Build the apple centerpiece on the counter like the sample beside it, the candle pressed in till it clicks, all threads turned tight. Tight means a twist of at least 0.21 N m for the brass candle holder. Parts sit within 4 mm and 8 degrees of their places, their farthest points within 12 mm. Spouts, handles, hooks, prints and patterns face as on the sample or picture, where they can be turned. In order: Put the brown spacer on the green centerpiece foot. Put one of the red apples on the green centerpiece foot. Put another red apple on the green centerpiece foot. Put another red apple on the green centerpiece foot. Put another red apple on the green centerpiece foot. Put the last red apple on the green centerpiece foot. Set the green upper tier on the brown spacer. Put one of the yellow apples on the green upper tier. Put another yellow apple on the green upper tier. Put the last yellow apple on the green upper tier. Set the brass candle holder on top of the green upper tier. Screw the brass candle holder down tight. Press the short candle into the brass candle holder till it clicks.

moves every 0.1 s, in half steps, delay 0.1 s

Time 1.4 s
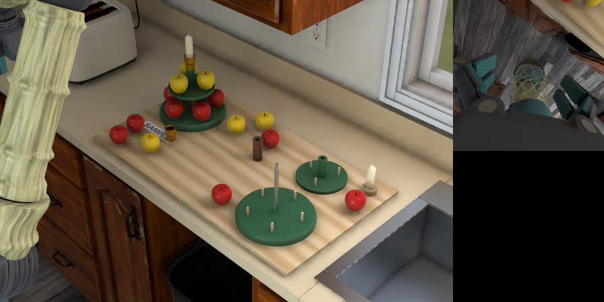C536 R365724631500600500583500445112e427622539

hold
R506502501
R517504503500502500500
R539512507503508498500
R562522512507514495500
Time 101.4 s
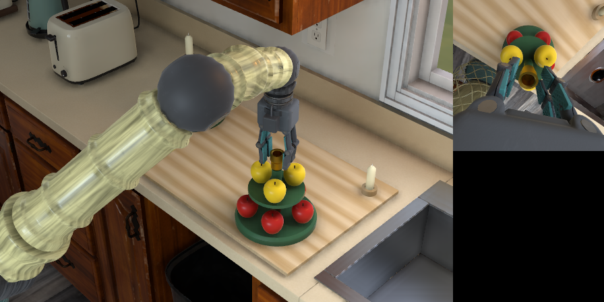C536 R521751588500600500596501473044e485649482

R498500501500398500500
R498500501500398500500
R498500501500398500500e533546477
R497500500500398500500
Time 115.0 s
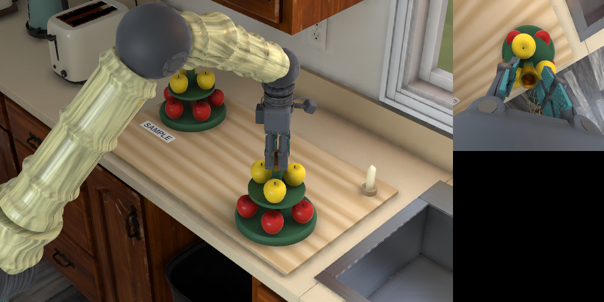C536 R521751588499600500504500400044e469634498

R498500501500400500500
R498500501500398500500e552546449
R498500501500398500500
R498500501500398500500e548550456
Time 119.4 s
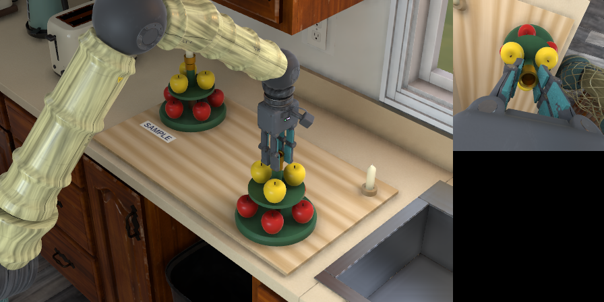C536 R520752589499600501413500450030e453626516

R500500500500606500500e440490577
R500500500499606498500
R500500500499606498500e442500578
R500500500497606500500
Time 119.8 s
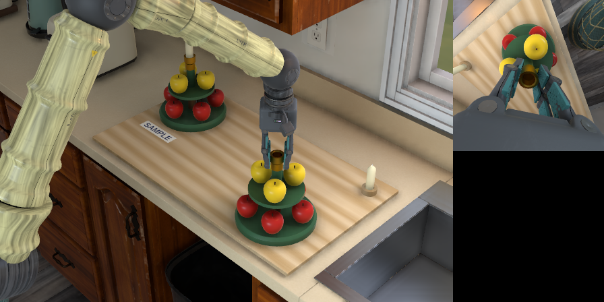C536 R520752589499600501404499529030e440624532

R500500500499604498500
R500500500499596498500e447514577
R500500500499560498500
hold
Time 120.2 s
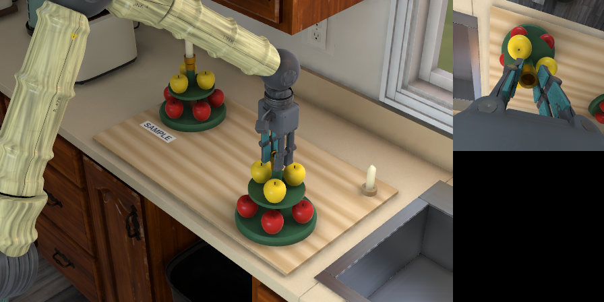C536 R520752589499600501442498582030e431627546

R500500500497502500500
hold
hold
R500500500499488498514e493502507
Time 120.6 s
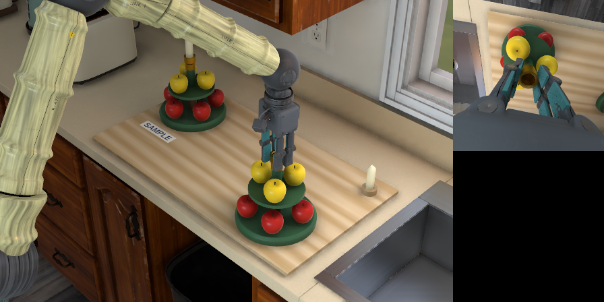C536 R520752589499600501443498582030e430627546

R500498500499472498500e491502509
R498498501499442498500
R497500500499412498500
R500500497500400500500
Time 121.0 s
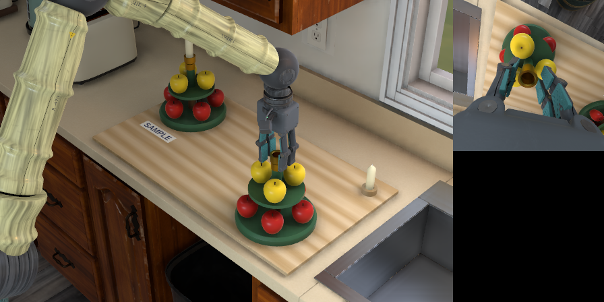C536 R520752589500600500414500552044e433626542

R502500499498398501500e556490423
R498500501498398501500
R498500501500398500500
R500498500500398500500e558504422
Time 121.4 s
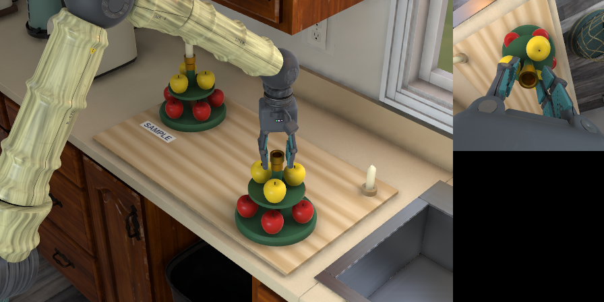C536 R520752589500600500403500476044e445624526

R499498498500398500500
R500500500501398502500
R498500501501398502500e561520430
R498500501500398500500
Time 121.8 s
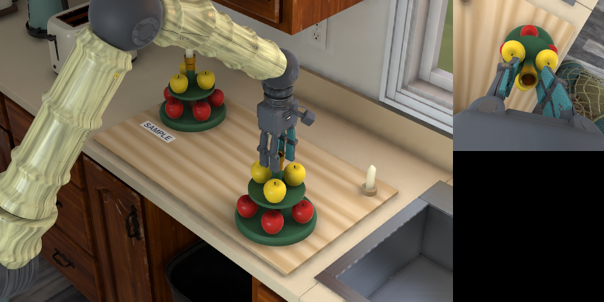C536 R520752589499600501448500415044e458627510

R500500500500398500500e559530434
R498500501500400500500
R500500500500400500500e558540440
R498498501500398500500
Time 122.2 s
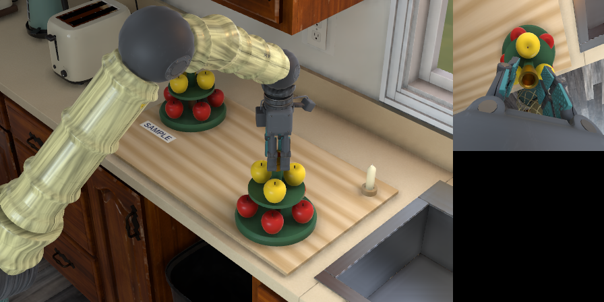C536 R520752588500600500523501403044e470635496

R498498501500398500500e553546447
R498500501500398500500
R498500501500398500500e549550455
R498500501500400500500
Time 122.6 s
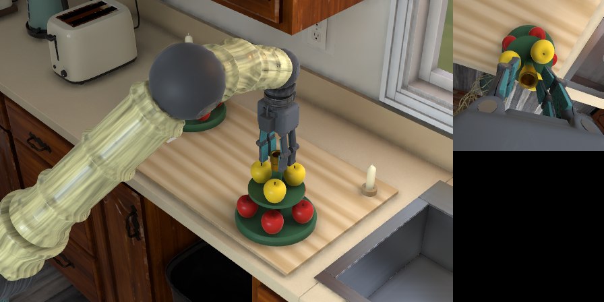C536 R520752589500600501585501447044e482645486

R498500501500400500500e543550464
R498500501500398500500
R498500501500398500500
R498500501500398500500e534548476
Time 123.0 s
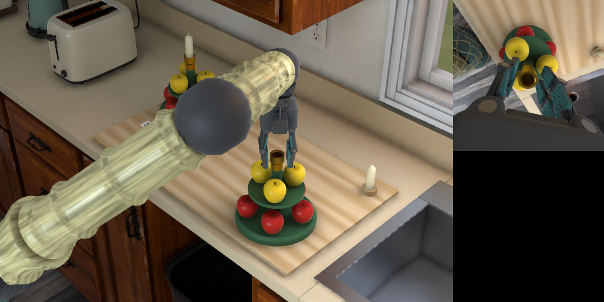C536 R521752588499600501598500521044e490655479

R497500500500398500500
R497500500500398500500
R497500502500398500500e526542484
R497500502500398500500e532556480
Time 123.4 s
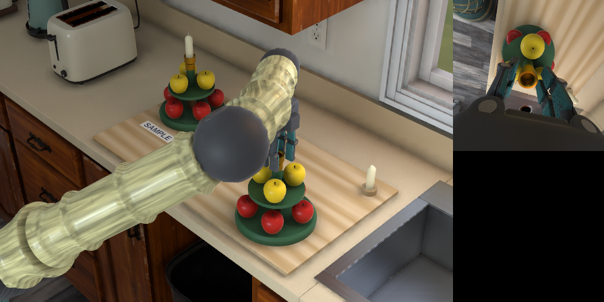C536 R520752588499600500554500584044e496665474

R498500501500398500500e529554482
R500500500500398500500
R497500500500404500460
R496498501500430500460
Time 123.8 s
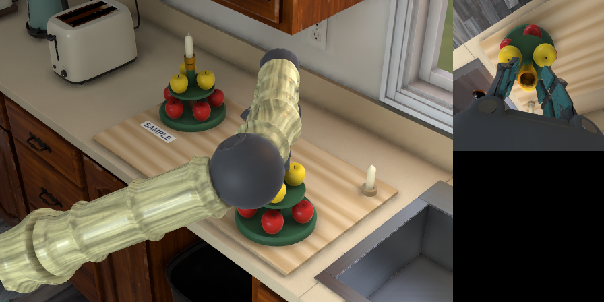C536 R521752588499600500481500598040e501673472

R497498500500460500460e508516494
R498498504500482500500
R498498504500504500500
R498500504502546499500
